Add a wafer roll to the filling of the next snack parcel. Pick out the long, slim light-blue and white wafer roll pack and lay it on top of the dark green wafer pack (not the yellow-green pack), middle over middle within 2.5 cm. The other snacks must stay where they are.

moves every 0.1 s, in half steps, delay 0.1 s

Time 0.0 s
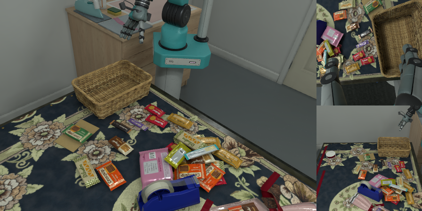C540 R482621496478587455440524577106t500436622i519562623m500562623r481562623

hold
Ri500502499r500502499
Ri500509496r500509496
Ri500512494r500512494
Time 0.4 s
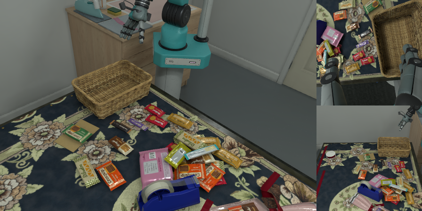C540 R482621496478587455440524577106t500436622i519563623m500562623r481563623

Ri500520488r500520488
hold
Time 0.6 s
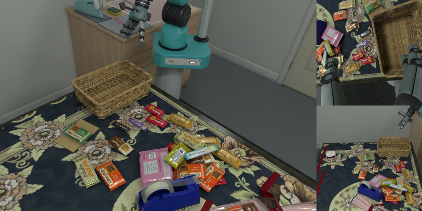C540 R482621496478587455440524577106t500436622i519569620m500562623r481569620

Ri500512491r500512491
Ri500505496r500505496
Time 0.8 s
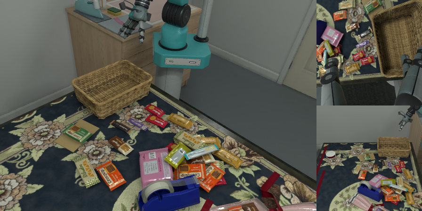C540 R482621496478587455440524577106t500436622i519582612m500562623r481582612

Ri500503497r500503497
hold
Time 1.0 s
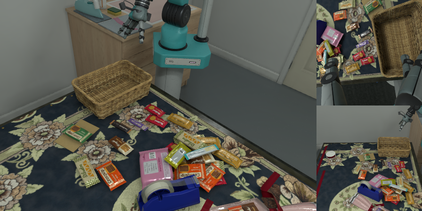C540 R482621496478587455440524577106t500436622i519585610m500562623r481585610

R505502495t500504500m500496500
R514508484t500507500m500493500
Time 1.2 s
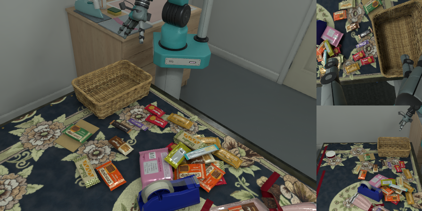C540 R482621496478587455440524577106t500436622i519585609m500562623r481585609

R524514471502502500500t500510500m500490500
R534518458t500511500m500490500
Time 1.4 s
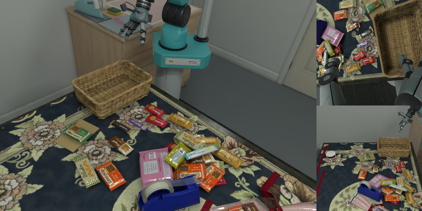C540 R484622494478587456441524577101t500441622i519586608m500557624r481586608

R546524446504502501500t500510499m500489499
R553530434506502501500t500508499m500489499
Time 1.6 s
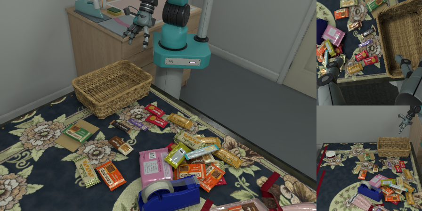C540 R487624489477587457441523578089t500447622i519586608m500551624r481586608

R560534429506504501500t500506500m500489500
R562536426506504501500t500506500m500490500
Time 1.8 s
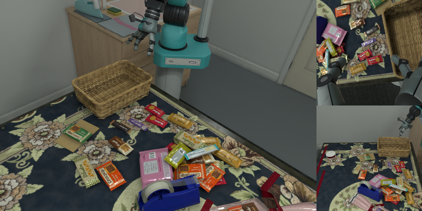C540 R493628481476588459442521579077t500452622i519586608m500544623r481586608

R562538426506504501500t500506500m500489500
R562540426508506501500t500508500m500488500
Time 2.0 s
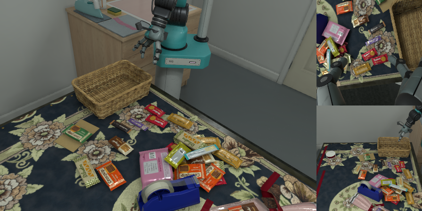C540 R498631475476589461443519580072t500453622i519586608m500540623r481586608

R562540426508506501500t500509500m500489500
R562542426508504501500t500509500m500495500
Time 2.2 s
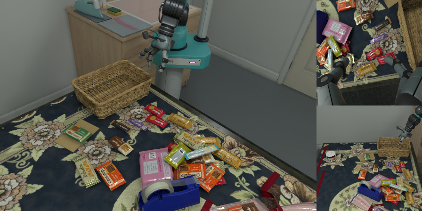C540 R507636465474590465445516582059t500458622i519586608m500531623r481586608

R560544425508504501500t500508500m500496500
R560544425508506501500t500508500
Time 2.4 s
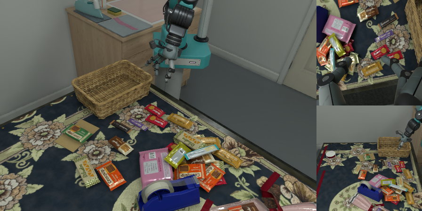C540 R513641457473591469446513583051t500462622i519586608m500528623r481586608

R560544427508506501500t500507500
R560546429506504501500t500504500
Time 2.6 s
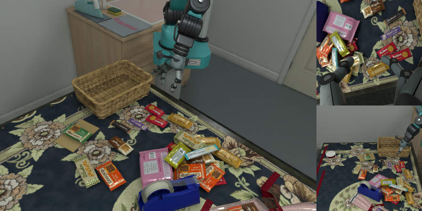C540 R518644451472592471448511585047t500465622i519586608m500527623r481586608

R558550429506504503500t500505500
R558550429508504503500t500502499m500496499
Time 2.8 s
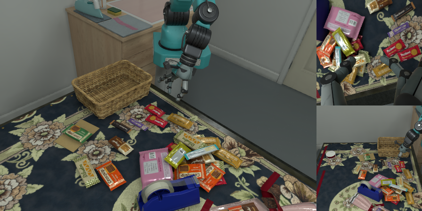C540 R526650441471592475450508586043t500469622i519586608m500526623r481586608

R558552431508504501500t500506499i500497502m500491498r500497502
R558554431506504501500t500503499i500501500m500501500r500501500
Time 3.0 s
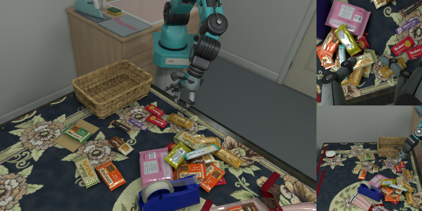C540 R532656434470593479451504587039t500471622i519586608m500525623r481586608

R555556435506504501500t500502500m500503501
R551556438504504501500
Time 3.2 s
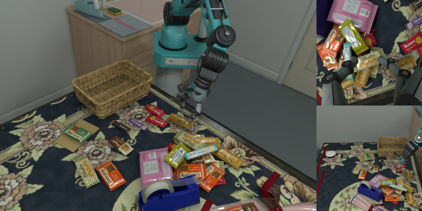C540 R538662426469593482453502588035t500473621i519585609m500522622r481585609

R544552445504504501500
R539548453504502501500
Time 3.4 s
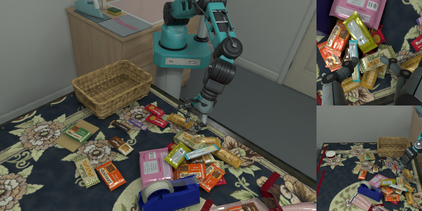C540 R542667421469594483454500589037t500473622i519587608m500525623r481587608

R532542460
R527536467
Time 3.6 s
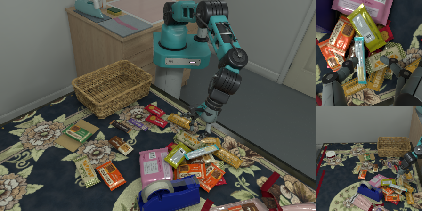C540 R547673415469594486455498589038t500473622i519587608m500526623r481587608

R520528474500502502500
R513522482
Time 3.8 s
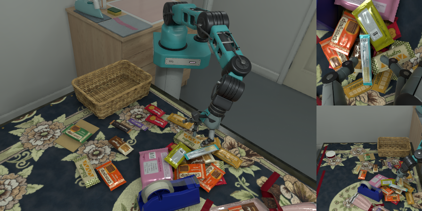C540 R550676412469594486455498589038t500473622i519587608m500526623r481587608

R507514491500500500500
hold
